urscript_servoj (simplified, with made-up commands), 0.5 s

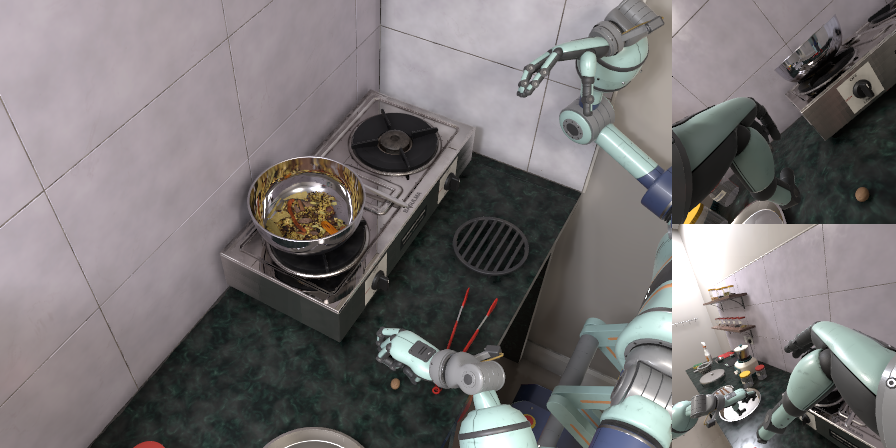R joints 100 17 -11 99 86 -101 68, 389 -63 535, -12 78 -61, 87 38 31, 96, tips 15 -12 123, 21 106 124, 4 106 125, -13 107 122. L joints 7 78 18 136 -121 68 -143, 479 356 168, 42 2 -91, -90 14 -42, 27, tips 16 -18 107, 16 -76 108, 6 -44 74, -10 -41 66. Torso joints 254. Camera 154 1006 1382, 37 -55 -75, -85 -53 -3
right: servoj([1.7392, 0.3047, -0.1952, 1.7226, 1.4984, -1.7589, 1.1911])
right: rq_move(0)
right: set_thumb([0.015, -0.012, 0.123])
right: set_index([0.021, 0.106, 0.124])
right: set_middle([0.004, 0.106, 0.125])
right: set_ring([-0.013, 0.107, 0.122])
left: servoj([0.1165, 1.3611, 0.3149, 2.3783, -2.1157, 1.1784, -2.5037])
left: rq_move(184)
left: set_thumb([0.016, -0.018, 0.107])
left: set_index([0.016, -0.076, 0.108])
left: set_middle([0.006, -0.044, 0.074])
left: set_ring([-0.010, -0.041, 0.066])
set_torso([0.254])

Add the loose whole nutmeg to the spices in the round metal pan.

right: servoj([1.7395, 0.3033, -0.1976, 1.7202, 1.4970, -1.7576, 1.1897])
left: servoj([-0.0562, 1.8641, 0.1287, 2.3566, -2.1926, 0.8665, -2.0358])
